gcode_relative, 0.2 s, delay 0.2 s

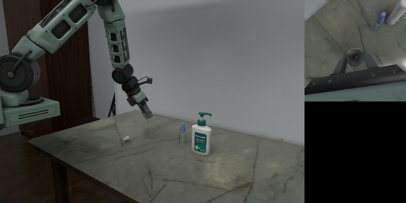R 707 -254 134, 46 -21 -86, -43 -90 -1, 48. Camera -96 -956 428, 75 63 -22, 64 -77 0

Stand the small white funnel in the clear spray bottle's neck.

G91 G1 X-0.5 Y0.7 Z-5.1 A0.0 B0.0 C0.0 S46.3
